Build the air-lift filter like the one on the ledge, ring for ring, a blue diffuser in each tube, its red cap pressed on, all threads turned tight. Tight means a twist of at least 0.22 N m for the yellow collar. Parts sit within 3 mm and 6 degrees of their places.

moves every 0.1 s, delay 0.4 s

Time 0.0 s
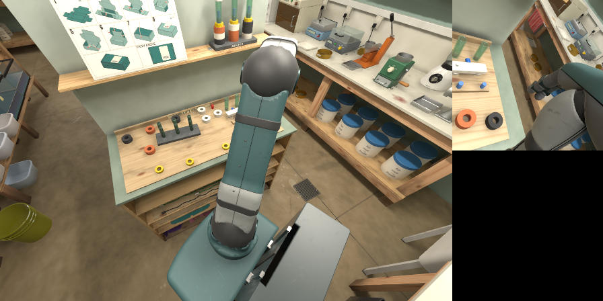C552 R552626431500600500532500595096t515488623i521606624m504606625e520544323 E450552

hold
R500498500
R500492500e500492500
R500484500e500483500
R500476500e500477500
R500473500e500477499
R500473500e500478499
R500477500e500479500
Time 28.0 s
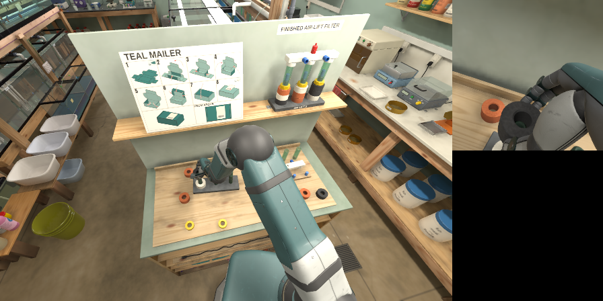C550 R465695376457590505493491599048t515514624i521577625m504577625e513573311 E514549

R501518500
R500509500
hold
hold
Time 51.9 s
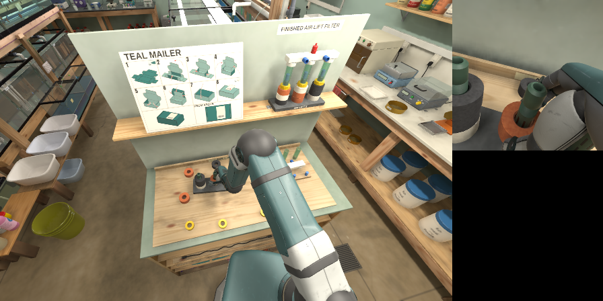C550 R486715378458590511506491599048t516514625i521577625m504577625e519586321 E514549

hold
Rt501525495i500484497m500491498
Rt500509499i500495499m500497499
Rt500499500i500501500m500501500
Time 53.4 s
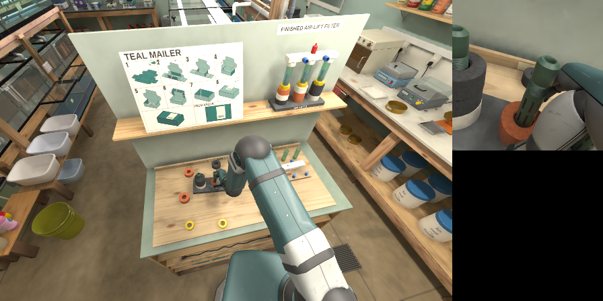C550 R486721378458590511506491599070t515504625i521589626m504589625e518592323 E514549

R495448496500498499500
R488446492500496499500
R481449488500494498500
R470460482499491497500
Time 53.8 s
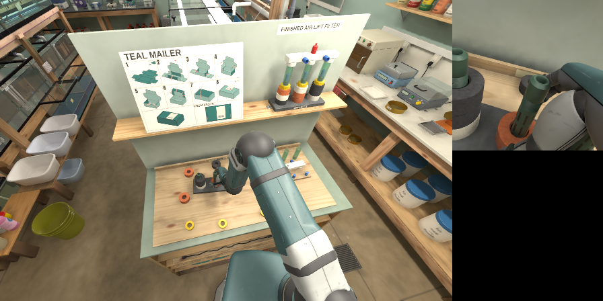C550 R486713378458590511506491599069t515505625i521589626m504588625e519587321 E514549

R461472476500488496500
R455492472500486496500
R454509471500485496500
R457525473500486496500
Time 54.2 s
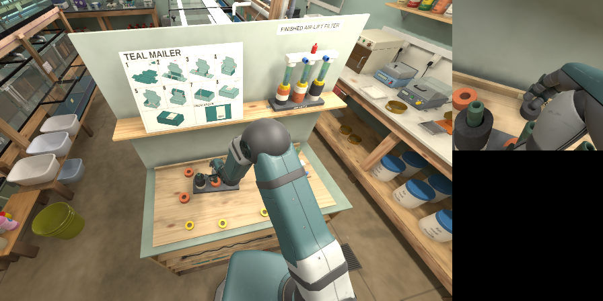C550 R480691374460591509499490600069t515505625i521589626m504588625e521569311 E514549

R462535476500488497500
R470542481501491498500
R477545485501493498500
R486540491500496499500
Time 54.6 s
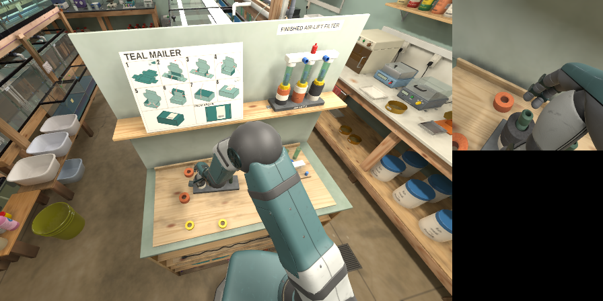C550 R461692362466594500477491597069t515505625i521589626m504588625e511566304 E514549

R493531495500498500500
R498517497
hold
hold
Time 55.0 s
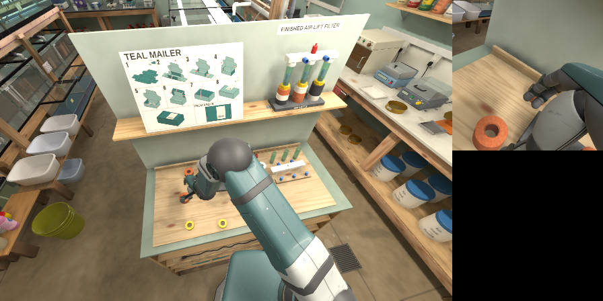C550 R451709355469595497466492594069t515505625i521589626m504588625e501580307 E514549

hold
R494508502500499500500
R488516504
R485522505500498500500
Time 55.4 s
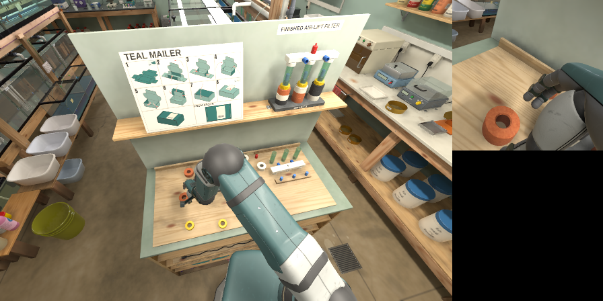C550 R451714355468595497466491594069t515505625i521589626m504588625e500584308 E514549

R486523505
R491521503
R496516501
R499509500
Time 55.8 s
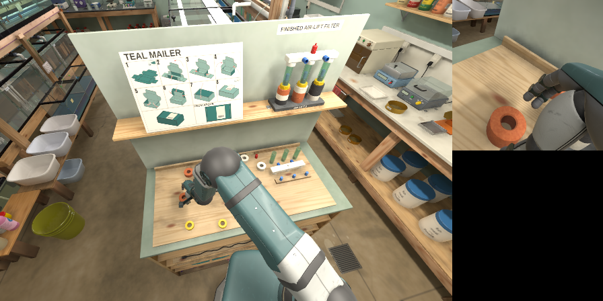C550 R447718356468595497465491593069t515505625i521589626m504588625e498588309 E514549

hold
R501500500
hold
hold
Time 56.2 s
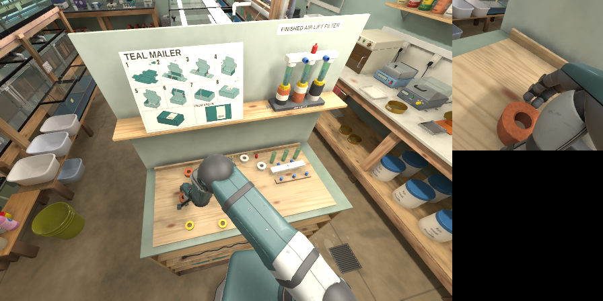C550 R444726357468595496464491593069t515505625i521589626m504588625e495597310 E514549

hold
Rt500511500i500489500m500488500
hold
Rt500510500i500489500m500488500
Rt500509500
Rt500505499i500496499m501498499
Rt501519497i499488498m501494498
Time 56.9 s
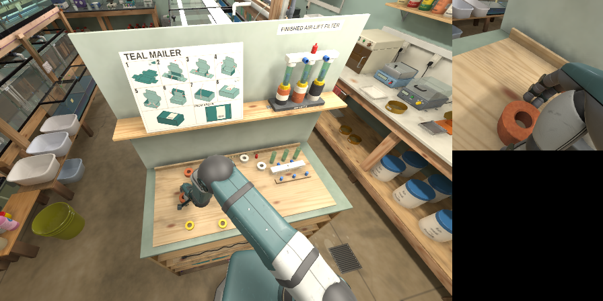C550 R444726357468595496464491593065t515506625i521587626m504586626e495597310 E514549

Rt502531492i499480495m501489496
Rt502535491i499478495m500488497
Rt502536490i499476494m500485496
hold
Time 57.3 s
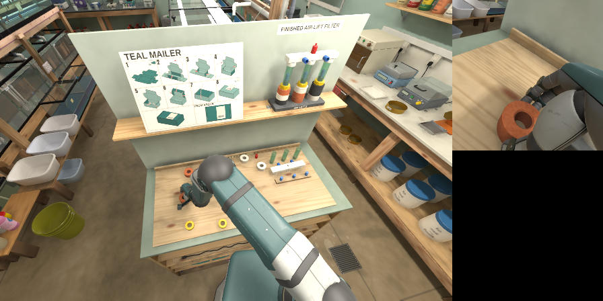C550 R444726357468595496464491593050t516513625i521578625m504578626e495597310 E514549

hold
hold
R500492500
R501478500
R503462502t502534491i500477495m501486497
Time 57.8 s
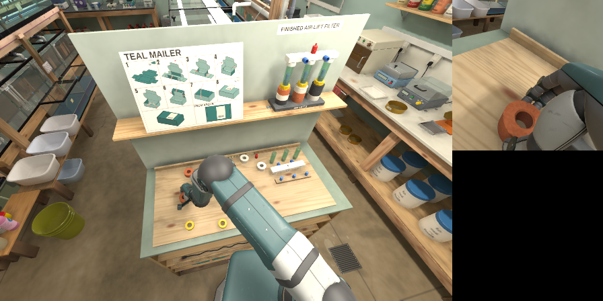C550 R444726357468595496464491593047t516515624i521577625m503577625e495597310 E514549

R507450503500501500500
R513445506500503500500
R520446510500504500500t502532492i499479496m501487497
R528451514500506500500t502531493i499480496
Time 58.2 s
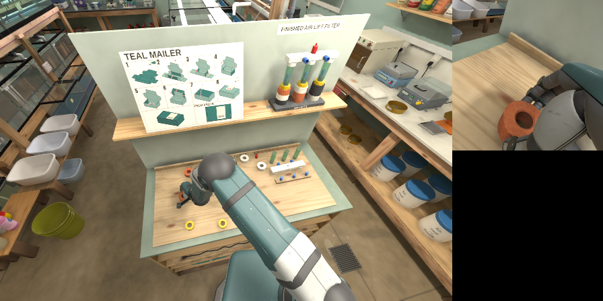C550 R445718357468595497464491593047t516515625i521577625m503577625e497590309 E514549

R536459518499508500500t502530493i499481496m500488497
R543469521499509499500t502529493
R548479524500510499500t501528494i499482496
R550489525500511500500
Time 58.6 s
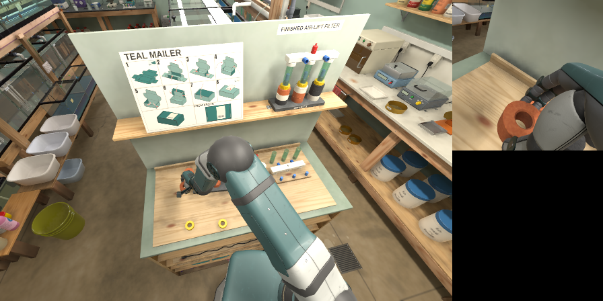C550 R452696361468595499469491595047t516515625i522577626m504577626e506571305 E514549

R551499526500511500500
R545507522500509500500
R534512517500507500500t502530493i499481496
R521511511500504500500
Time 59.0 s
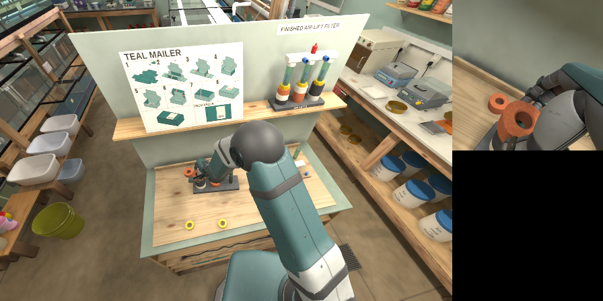C550 R471686371468595503483491598047t515514625i522577625m504577626e518563305 E514549

R510506505t503531493
Rt503532492i498480496
R502500500500500500500
hold
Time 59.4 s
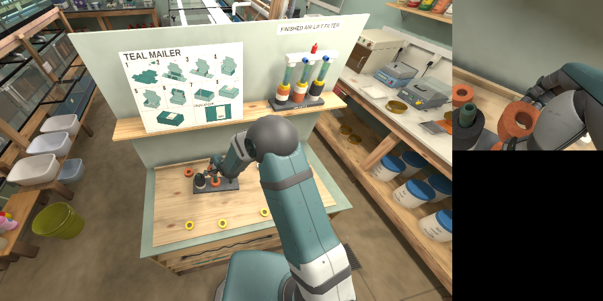C550 R484690377468595506493492599047t515514625i522576625m504577626e522565308 E514549

hold
R500504500
R500508500
R500512500t502531492i500480495
